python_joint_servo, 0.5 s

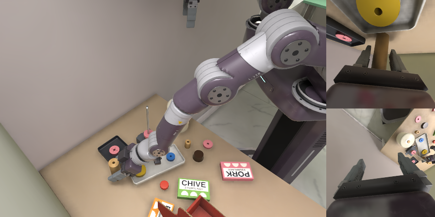R joints 12 -2 17 123 0 42 -12, 333 -245 406, 0 0 -100, 0 100 0, 94. L joints -1 73 47 39 -2 -23 0, 624 175 48, 71 -3 -71, 4 100 1, 54. Torso joints 733. Base. Camera 488 588 783, -5 -69 -72, -100 6 1
right.servo_j([0.205, -0.027, 0.294, 2.147, 0.001, 0.729, -0.206])
right.gripper.move(0.094)
left.servo_j([-0.021, 1.266, 0.818, 0.679, -0.026, -0.409, 0.003])
left.gripper.move(0.054)
torso.move(0.733)
base.move(0.000, 0.000, 0.000)

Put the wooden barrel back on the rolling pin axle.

left.servo_j([-0.025, 1.243, 0.830, 0.692, -0.007, -0.415, -0.017])
left.gripper.move(0.030)
